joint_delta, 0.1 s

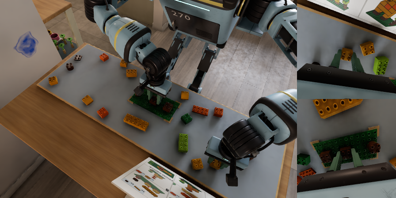R joints 128 5 -103 87 93 -78 81, 496 38 37, 0 0 -100, 0 -100 0, 30. L joints 124 48 -98 80 90 -80 37, 605 346 31, 0 0 -100, 9 -100 0, 30. Torso joints 266. Base. Camera 877 240 660, -49 -29 -82, -53 85 1

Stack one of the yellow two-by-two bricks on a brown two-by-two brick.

R494497493497493506501470 L513503508505505481501470 B500500500
